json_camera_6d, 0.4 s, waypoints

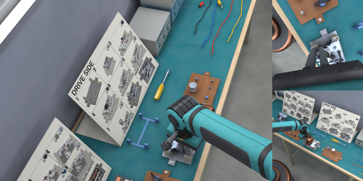R 167 202 1307, 10 61 79, -82 -39 41, 12. Camera 2014, -10 -61 -79
{"arm": {"position": [0.167, 0.202, 1.307], "rotation": [-0.556, 0.691, -0.463, -0.825, -0.388, 0.412], "gripper": 0.012}}

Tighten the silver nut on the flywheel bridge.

{"arm": {"position": [0.174, 0.203, 1.306], "rotation": [0.379, 0.704, -0.600, -0.919, 0.363, -0.156], "gripper": 0.012}}
